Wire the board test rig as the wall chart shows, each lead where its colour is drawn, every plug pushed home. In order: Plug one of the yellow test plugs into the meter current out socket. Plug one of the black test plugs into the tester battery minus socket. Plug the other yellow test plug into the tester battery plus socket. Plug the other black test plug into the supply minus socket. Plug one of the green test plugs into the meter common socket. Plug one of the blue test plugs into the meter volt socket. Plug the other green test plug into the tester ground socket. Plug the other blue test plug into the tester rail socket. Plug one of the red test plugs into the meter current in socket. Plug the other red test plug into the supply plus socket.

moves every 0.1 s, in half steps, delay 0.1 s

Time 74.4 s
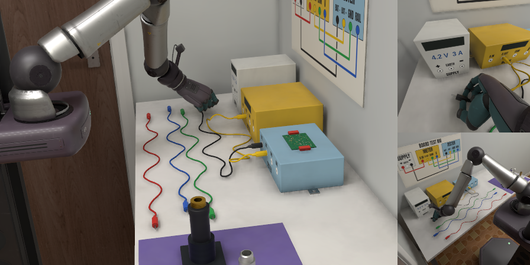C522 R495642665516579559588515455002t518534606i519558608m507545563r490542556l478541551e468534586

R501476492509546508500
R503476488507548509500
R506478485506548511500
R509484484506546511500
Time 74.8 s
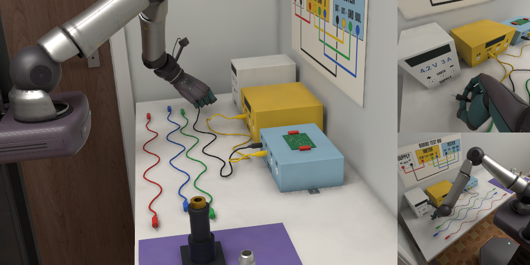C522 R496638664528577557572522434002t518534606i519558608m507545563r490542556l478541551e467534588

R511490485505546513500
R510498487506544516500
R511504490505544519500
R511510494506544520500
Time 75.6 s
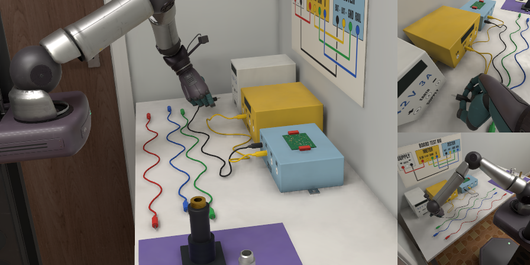C522 R500639661539581544524538410002t518534606i519558608m507545563r490542556l478541551e469540589

R505504498503522512500
hold
R501500498501506503500
hold
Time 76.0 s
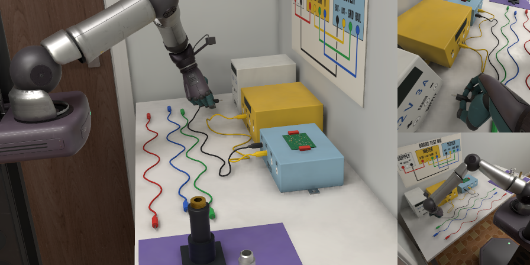C522 R501640661538583541510540409002t518534606i519558608m507545563r490542556l478541551e471543590

hold
hold
R511498500500502500500
R524498500499504502500
R539500501501506503500
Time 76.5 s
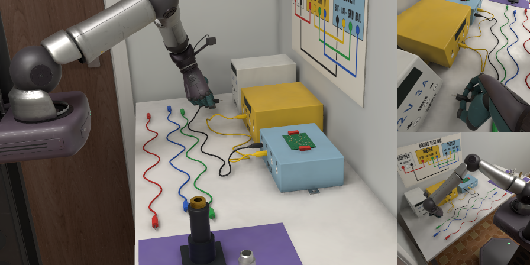C522 R502641661538583541509541409002t518534606i519558608m507545563r490542556l478541551e471544590

R545500502501506503500
R545500502501506503500
R540498502499506502500
R530498500t502503498r500501500
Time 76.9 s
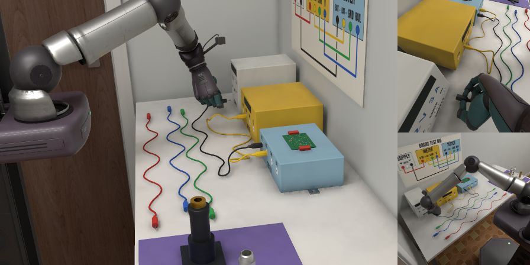C522 R509641662538583540505541409002t518534606i519558608m507545563r490542556l478541551e472547590

R522498501
R513498499
R509498500
R509496500t500504499i501494497
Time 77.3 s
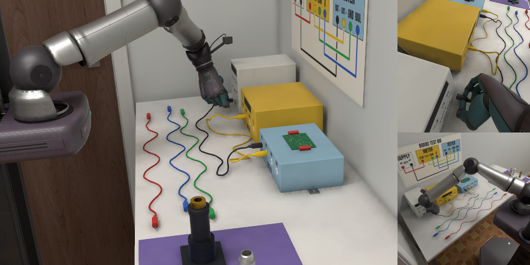C522 R513641662538584538503540409002t519534606i519558608m507545563r490542556l478541551e472549591

Rt500505498i501493496
Rt501504499i501494497
Rt501505498
Rt502506497i502493496
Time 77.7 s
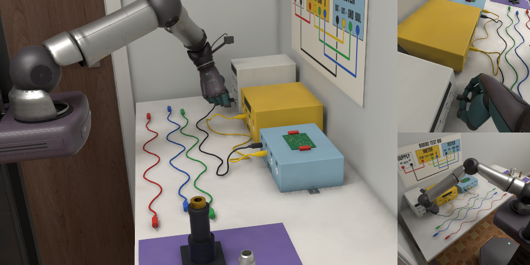C522 R514641662539584538503540409002t518534606i518557608m507545563r490543556l478541551e472550591

Rt502507497i502492496
R505498498t502515492i503485490m500500501r500500501l500500501
R513498499t504524485i505477482
R523496503t505528480i506474478
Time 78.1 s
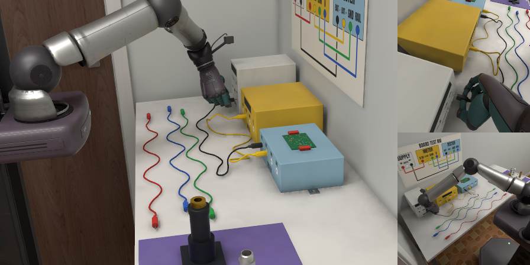C522 R514641662539584538503540409002t518534606i519557608m507545563r490543556l478541551e472550591

R526496505t505529479m500500499r500501499l501500499
R530494506t505529480i507474478
R534492506i507473478
R534494508t505526481i507472477
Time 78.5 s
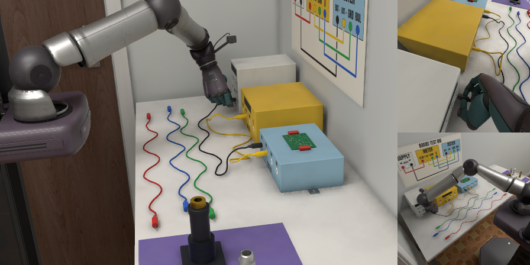C522 R516641663538584538503540408000t517536605i518558607m507545563r490543557l478542551e472551592

hold
R517496501
R500498491
R491500485
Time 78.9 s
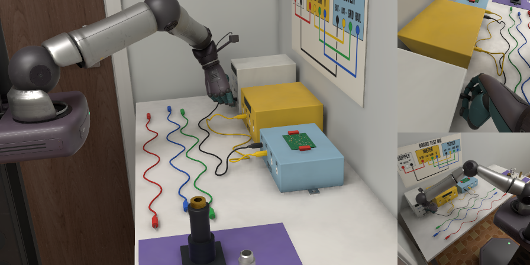C522 R518641664538584538503540408000t514539603i518561607m507545563r490543556l479542551e472552593

hold
hold
Rt506525480i507471479
hold
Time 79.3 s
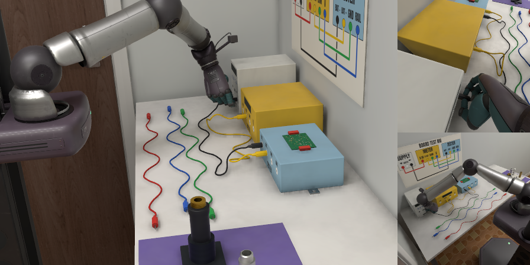C522 R517641663539584539504541409000t516538605i518560607m507545563r490543556l479542551e472551592

hold
Rt503515491i503484491
Rt500501500i500499500
Rt500498500i500503500
Rt500497499i499505499
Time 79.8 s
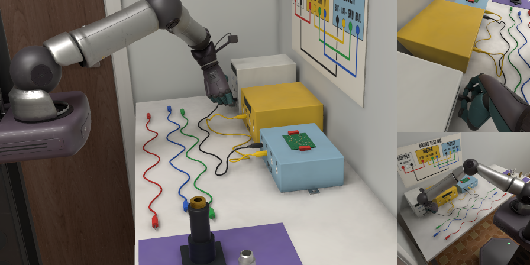C522 R517641663539584539504540409001t515535606i519559608m507545563r490543556l479542551e472551592

Rt501493501i499508499m500499503r500499502l500499501
R497500497t501492502i499505500m500499506r500500504l501497503
Rt502493501r500499504l500498505
Rt501498500m500500506r500499503
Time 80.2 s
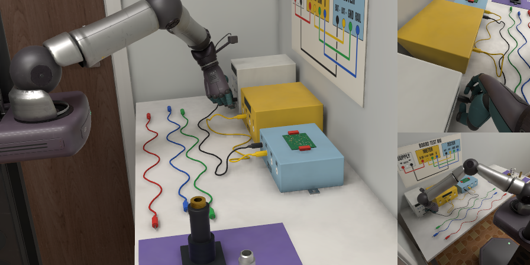C522 R517641662539584538503540409012t516528607i518566607m507543567r490543559l479539553e473551591

R496494498501498498500t501501499m499500506r500497504l500500502
R492486492501496498500r500498505l500500502
R486472487500490496500
R479458484501484492500m500500501l501500502
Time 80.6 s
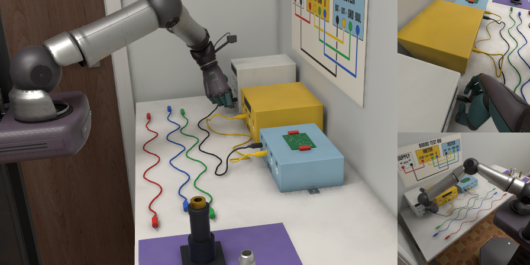C522 R517640662539584539504540409012t517527606i517566608m506543573r490540563l478539556e472550591

R470450483501476487500r500500501l501500502
R465450485503468484500
R460456487503462482500l500500502
R456460490503458482500l500500501
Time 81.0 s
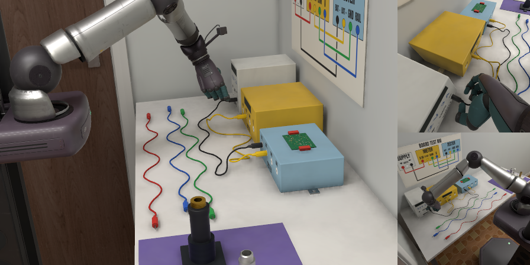C522 R513633660539581544518540410012t517528606i517566608m506543574r490540566l479539559e472541586

R453466493503456484500
R450470494505454485500
R449476493506454487500
R447480492504454491500
